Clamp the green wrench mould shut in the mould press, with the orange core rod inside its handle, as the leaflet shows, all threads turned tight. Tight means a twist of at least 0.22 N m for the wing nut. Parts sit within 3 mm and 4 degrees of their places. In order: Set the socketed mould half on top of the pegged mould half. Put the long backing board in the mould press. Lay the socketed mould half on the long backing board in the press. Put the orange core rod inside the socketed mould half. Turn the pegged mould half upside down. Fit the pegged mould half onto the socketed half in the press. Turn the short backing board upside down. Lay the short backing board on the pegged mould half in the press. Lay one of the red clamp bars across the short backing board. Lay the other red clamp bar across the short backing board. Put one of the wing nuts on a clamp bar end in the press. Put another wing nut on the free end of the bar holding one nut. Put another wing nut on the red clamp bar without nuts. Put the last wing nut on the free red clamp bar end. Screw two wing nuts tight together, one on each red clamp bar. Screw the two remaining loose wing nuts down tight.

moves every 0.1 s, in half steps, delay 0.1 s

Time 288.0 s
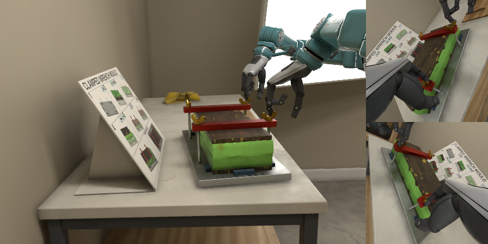C513 R557545520500600500419500442024t515519624i515572625m506543574e623514587 L562545455500600500588500453025t515480625i515424626m506457574e578499370

R508500488 L507502490
R510500482i501499500 L507502483
R507500477i501499500e492494498 L505500478
R503502476i501500500e487492494 L500500479i499505499
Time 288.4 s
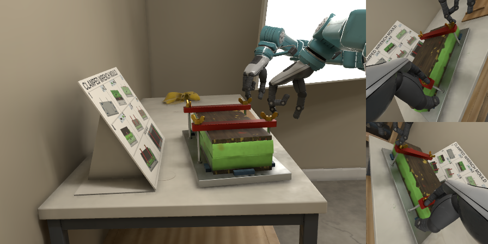C513 R558545519499600500419500442024t515519624i515572625m506543574e623514587 L563545453500600500588500453023t515480625i516430625m506457574e579499368

R499502477 L493500481
R496502480i501503501 L491500483i499501500
R495502488i501505501 Li499500500
Ri500508501 Li499499500
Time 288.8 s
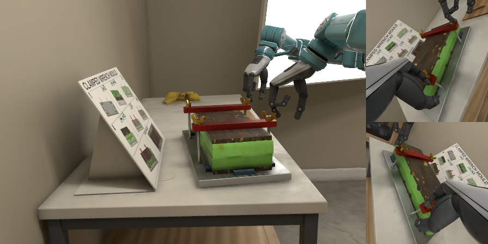C513 R557545515499600500419500442022t515519624i516568625m506543574e620512586 L562545451500600500588500453021t515480625i516433624m506457574e580500365

Ri500509501 Li499498501
Ri500509501 Li499497501
Ri500509501 Li499495501
R496502493i499509501 L494502494
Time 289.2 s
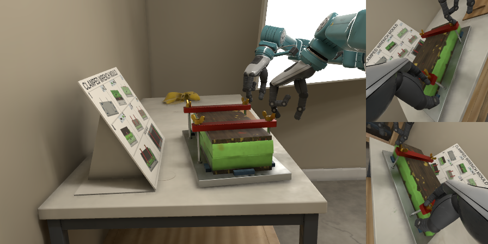C513 R557545515499600500419500441023t515519624i516571625m506543575e620512586 L562545450500600500588500453022t515480625i516432625m506457574e580500365

R490502486 L487502488i499495500
R484504485i499509500 L481502486i498494500
R481504488 L478502489i498493501
R478504491i499516501 L474502490i497491501
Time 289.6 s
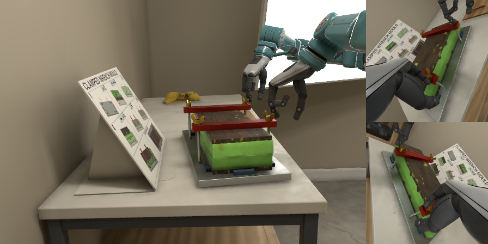C513 R556545514500600500419500441020t515519624i516566624m506543574e618512585 L561545450500600500588500452021t515480625i516432624m506457574e581500364

R475504494i498519501 L471502491
R476504497i498523502 L471502491
Ri497527502 L473502492i496485501
Ri496530502 Li495483502
